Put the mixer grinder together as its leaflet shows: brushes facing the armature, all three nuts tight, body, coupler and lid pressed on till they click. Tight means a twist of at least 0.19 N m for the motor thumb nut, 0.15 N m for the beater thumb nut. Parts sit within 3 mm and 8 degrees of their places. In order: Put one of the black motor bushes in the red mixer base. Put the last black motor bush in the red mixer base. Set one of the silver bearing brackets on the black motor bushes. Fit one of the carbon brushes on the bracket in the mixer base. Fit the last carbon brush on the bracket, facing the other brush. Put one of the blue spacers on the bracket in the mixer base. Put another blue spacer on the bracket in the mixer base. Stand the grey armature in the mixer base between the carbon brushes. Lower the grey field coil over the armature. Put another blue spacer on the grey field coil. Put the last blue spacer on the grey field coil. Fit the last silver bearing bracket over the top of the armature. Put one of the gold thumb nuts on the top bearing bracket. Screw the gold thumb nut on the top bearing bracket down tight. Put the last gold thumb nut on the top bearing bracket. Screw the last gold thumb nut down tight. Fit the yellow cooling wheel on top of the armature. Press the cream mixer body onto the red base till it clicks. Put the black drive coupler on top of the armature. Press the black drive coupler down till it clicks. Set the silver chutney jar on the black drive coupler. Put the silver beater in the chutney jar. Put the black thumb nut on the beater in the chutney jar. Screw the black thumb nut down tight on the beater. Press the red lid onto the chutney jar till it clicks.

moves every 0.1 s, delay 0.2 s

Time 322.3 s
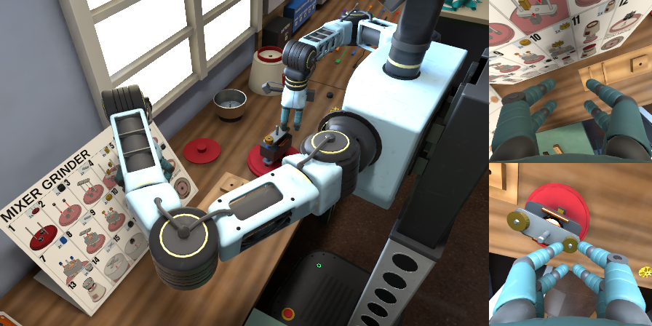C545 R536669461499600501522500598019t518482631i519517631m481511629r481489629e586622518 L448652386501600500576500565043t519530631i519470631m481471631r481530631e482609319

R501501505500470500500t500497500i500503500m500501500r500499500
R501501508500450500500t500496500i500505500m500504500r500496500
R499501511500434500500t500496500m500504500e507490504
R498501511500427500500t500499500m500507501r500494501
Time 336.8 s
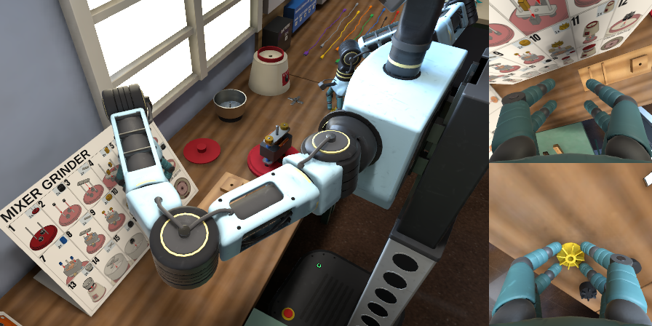C545 R586699519500600500473500596024t519481631i519521631m481521631r481479631e651606506 L448652386501600500576500565043t519530631i519470631m481471631r481530631e481609319

Rt500505500m500495500
Rt500505500m500495500
Rt500501500i500499500m500499500r500501500
Rt500503498i500494498m500495498r500506498
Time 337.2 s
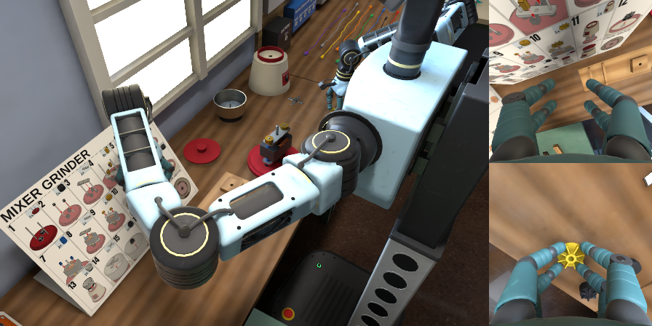C545 R586699519500600500473500596019t519487631i519522631m481515631r481479631e651606506 L448652386501600500576500565043t519530631i519470631m481471631r481530631e481609319

Rt500506497i500489497m500490496r500511497
Rt500508496i500486495m500487494r500514495
Ri500488496
Rm500487495r500509497
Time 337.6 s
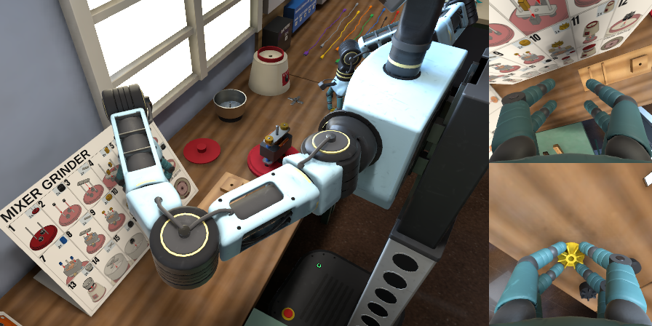C545 R586699519500600500473500596015t519487631i519519630m481515631r481483630e651606506 L448652386501600500576500565043t519530631i519470631m481471631r481530631e481609319

Ri500490497
hold
hold
hold
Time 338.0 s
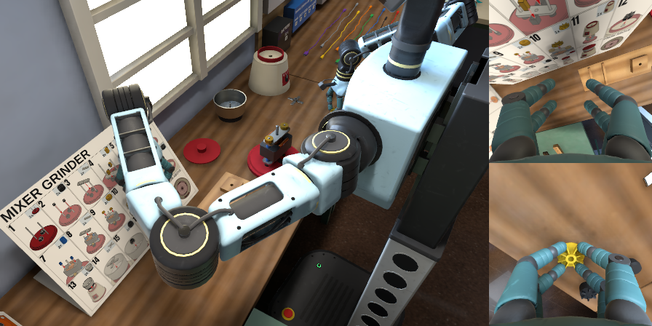C545 R586699519500600500473500596014t519487630i519517630m481514631r481484630e651606506 L448652386501600500576500565043t519530631i519470631m481471631r481530631e481609319

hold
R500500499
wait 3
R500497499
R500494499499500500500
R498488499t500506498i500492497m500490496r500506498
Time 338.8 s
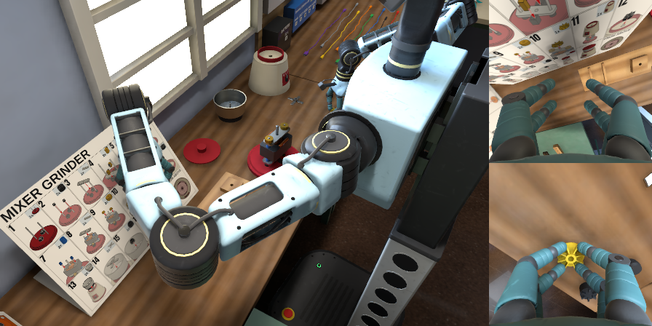C545 R586699519500600500473500596013t519488630i519517630m481514631r481484630e651606507 L448652386501600500576500565043t519530631i519470631m481471631r481530631e481609319

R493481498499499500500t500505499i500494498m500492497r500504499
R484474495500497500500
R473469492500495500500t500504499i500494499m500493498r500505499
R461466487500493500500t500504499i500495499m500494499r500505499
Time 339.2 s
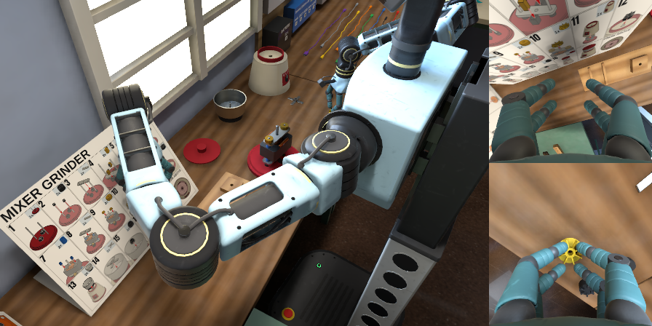C545 R584695519500600499472500596007t519491630i519514629m481510629r481486629e652605506 L448652386501600500576500565043t519530631i519470631m481471631r481530631e481609319

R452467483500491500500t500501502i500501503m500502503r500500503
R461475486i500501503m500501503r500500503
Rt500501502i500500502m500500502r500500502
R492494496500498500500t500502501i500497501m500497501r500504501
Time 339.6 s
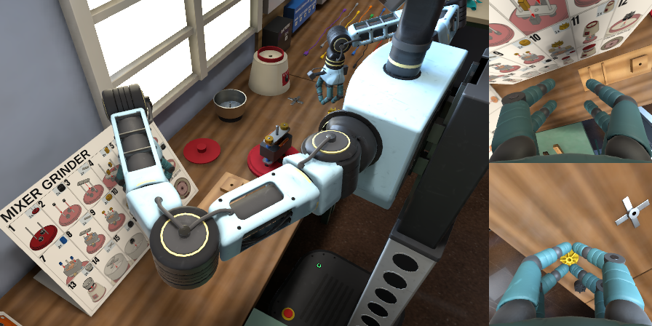C545 R572684515500600500465500594001t519494630i519511630m481506629r481489630e647608510 L448652386501600500576500565043t519530631i519470631m481471631r481530631e481609319

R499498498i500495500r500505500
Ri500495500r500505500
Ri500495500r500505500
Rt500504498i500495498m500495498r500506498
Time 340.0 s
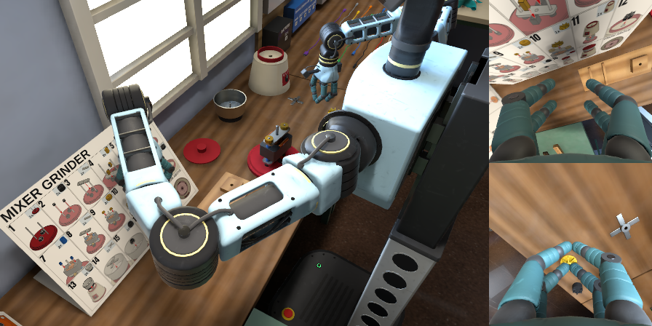C545 R568682514500600500462500593000t519495632i519509631m481506631r481491632e643610512 L448652386501600500576500565043t519530631i519470631m481471631r481530631e481609319

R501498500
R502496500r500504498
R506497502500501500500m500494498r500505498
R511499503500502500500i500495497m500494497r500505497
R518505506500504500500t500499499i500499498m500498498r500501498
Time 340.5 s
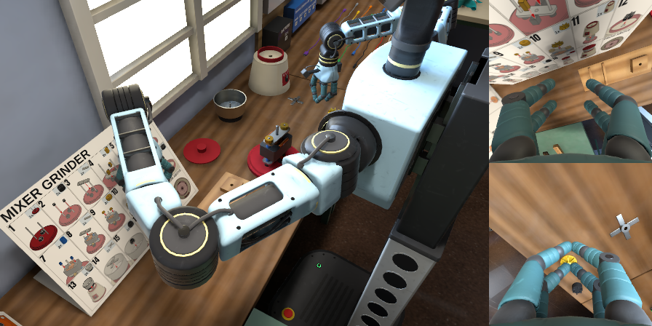C545 R568682514500600500462500593000t519495631i519508631m481506632r481493632e643609512 L448652386501600500576500565043t519530631i519470631m481471631r481530631e481609319

R526512508500506500500t500488501i500510500m500511500r500490500
R530518509501507500500t500479500i500519500m500522500r500480500
R532522509501507500500t500477500i500521501m500524500r500479500
R528520507501506500500i500515500
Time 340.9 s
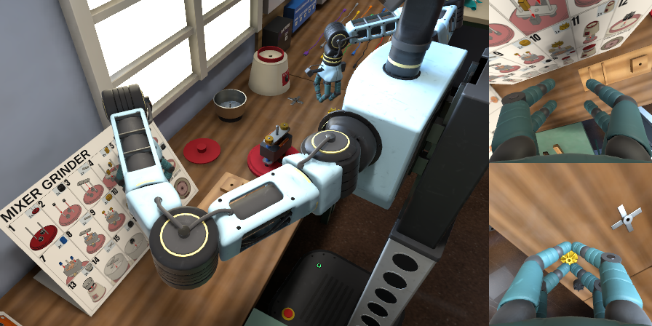C545 R573683515500600500466500594000t519493631i519509630m481507631r481491631e647608510 L448652386501600500576500565043t519530631i519470631m481471631r481530631e481609319

R521516504
R513510502
R507505500500501499500m500501500
hold
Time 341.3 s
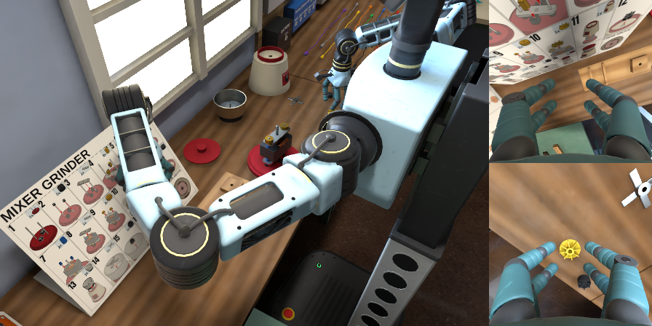C545 R582689518500600500472500596042t519471631i519529631m481529631r481471631e651605506 L448652386501600500576500565043t519530631i519470631m481471631r481530631e481609319

hold
hold
R501502500
R500505500
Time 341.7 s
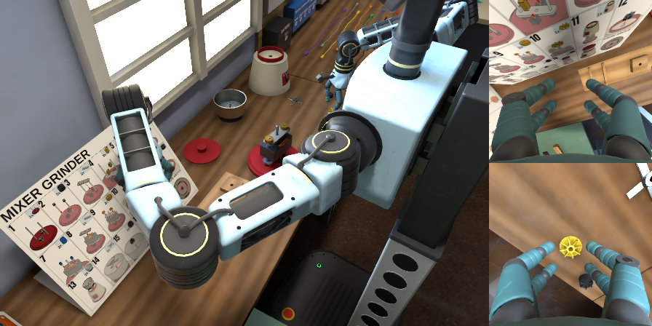C545 R583691518500600500473500596044t519470631i519530631m481530631r481470631e652604506 L448652386501600500576500565043t519530631i519470631m481471631r481530631e481609319

R500510500
R500515500
R501517500
R501517499
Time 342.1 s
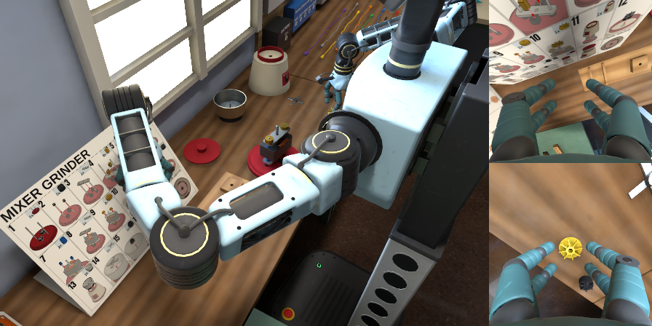C545 R583693518501600500473500596044t519470631i519530631m481530631r481470631e651605506 L448652386501600500576500565043t519530631i519470631m481471631r481530631e481609319

R501514499
R501509499
R500505499500500501500
hold
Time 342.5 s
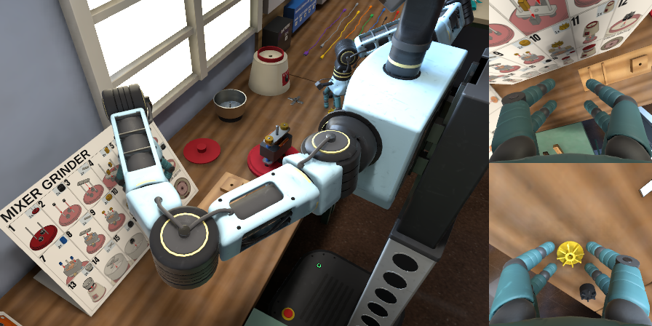C545 R583698518501600500473500596044t519470631i519530631m481530631r481470631e650606508 L448652386501600500576500565043t519530631i519470631m481471631r481530631e481609319

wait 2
Rt500505500i500495500m500495500r500505500
hold
Rt500505500i500495500m500495500r500505500
Rt500505500i500495500m500495500r500505500
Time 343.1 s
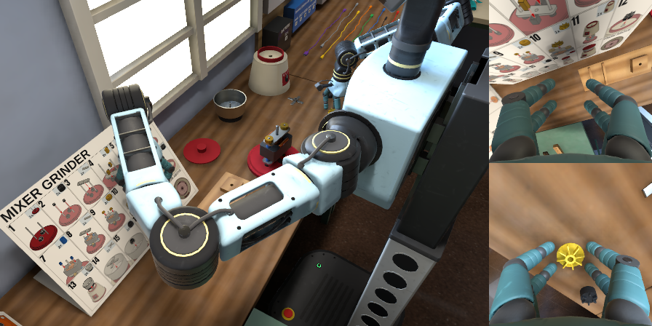C545 R583699518500600500473500596043t519471631i519530631m481530631r481470631e649607508 L448652386501600500576500565043t519530631i519470631m481471631r481530631e481609319

Rt500505500i500495500m500495500r500505500
Rt500505500i500495500m500495500r500505500
Rt500505500i500495500m500495500r500505500
Rt499500500i500495500m500499500r500505500
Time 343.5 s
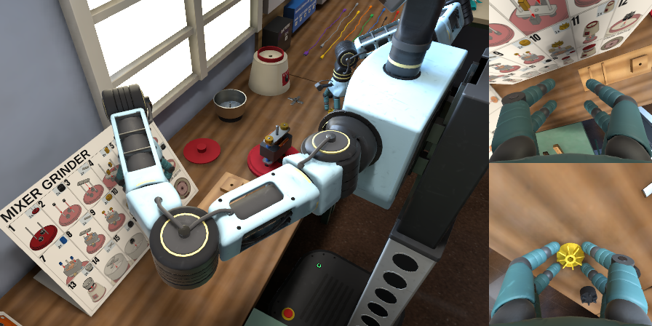C545 R583699518500600500473500596028t519478631i519523631m481523631r481477631e649607508 L448652386501600500576500565043t519530631i519470631m481471631r481530631e481609319

Ri500495500r500505500
Ri500495500m500501500r500505500
Ri500495500r500505500
Ri500495500r500505500
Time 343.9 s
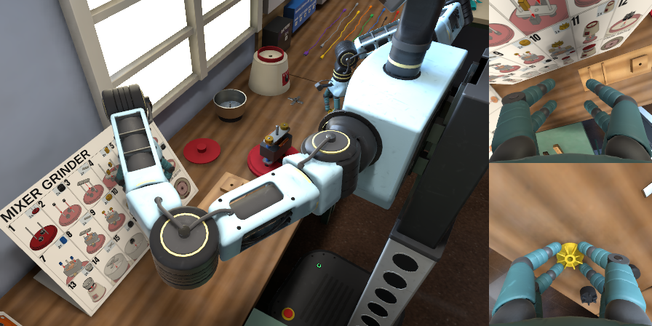C545 R583699518500600500473500596022t518479631i519517631m481521631r481482631e649607508 L448652386501600500576500565043t519530631i519470631m481471631r481530631e481609319

Ri500495500r500505500
Ri500495500r500506500
R501500500t501503499i500496498m500495499r500505498
Rt501506498i500491496m500490497r500509496
Rt500509497i500486493m500486495r500514493
